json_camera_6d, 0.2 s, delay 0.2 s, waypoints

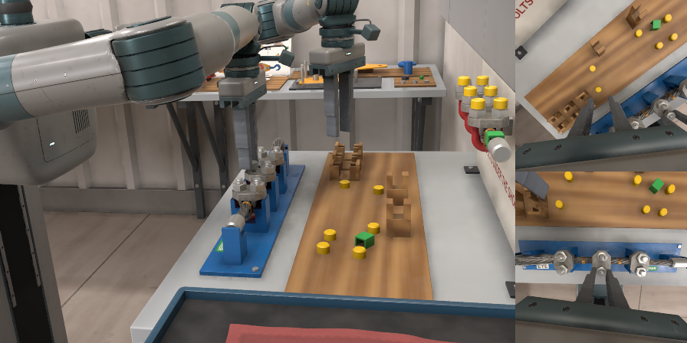R -17 -22 1135, 6 94 33, -33 33 -89, 23. L 167 -89 1198, 7 94 32, -66 28 -69, 35. Camera 447, -6 -94 -33
{"right": {"position": [-0.017, -0.022, 1.135], "rotation": [0.943, 0.053, -0.329, -0.327, 0.328, -0.886], "gripper": 0.023}, "left": {"position": [0.167, -0.089, 1.198], "rotation": [0.744, 0.167, -0.647, -0.665, 0.281, -0.692], "gripper": 0.035}}

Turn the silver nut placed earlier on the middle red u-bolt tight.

{"right": {"position": [-0.015, -0.022, 1.138], "rotation": [0.507, 0.251, -0.825, -0.860, 0.216, -0.463], "gripper": 0.001}, "left": {"position": [0.167, -0.089, 1.199], "rotation": [0.738, 0.171, -0.653, -0.672, 0.280, -0.686], "gripper": 0.035}}
